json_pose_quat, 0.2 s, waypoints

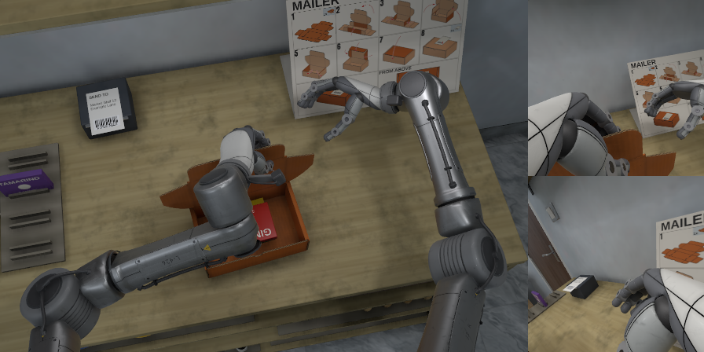R 757 -302 184, -25 78 -58, 95 32 2, 75, tips 11 5 134, 25 97 135, 6 97 135, -11 98 131. L 662 -172 246, 12 -46 -88, -99 -8 -9, 14, tips 16 -35 134, 25 -65 135, 7 -66 135, -11 -66 132. Base. Camera 162 -68 1298, 40 -8 -91, -20 -98 0
{"right": {"position": [0.757, -0.302, 0.184], "rotation": [0.368, -0.514, -0.724, -0.276], "gripper": 0.075, "thumb": [0.011, 0.005, 0.134], "index": [0.025, 0.097, 0.135], "middle": [0.006, 0.097, 0.135], "ring": [-0.011, 0.098, 0.131]}, "left": {"position": [0.662, -0.172, 0.246], "rotation": [0.130, 0.705, -0.667, 0.205], "gripper": 0.014, "thumb": [0.016, -0.035, 0.134], "index": [0.025, -0.065, 0.135], "middle": [0.007, -0.066, 0.135], "ring": [-0.011, -0.066, 0.132]}, "base": [0.000, 0.000, 0.000]}

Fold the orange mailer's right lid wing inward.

{"right": {"position": [0.757, -0.303, 0.185], "rotation": [0.366, -0.515, -0.724, -0.277], "middle": [0.006, 0.096, 0.135], "ring": [-0.011, 0.097, 0.131]}, "left": {"position": [0.661, -0.173, 0.247], "rotation": [0.129, 0.705, -0.667, 0.204], "gripper": 0.009, "thumb": [0.016, -0.040, 0.133], "index": [0.025, -0.061, 0.134], "middle": [0.007, -0.064, 0.134]}, "base": [0.000, 0.000, 0.001]}
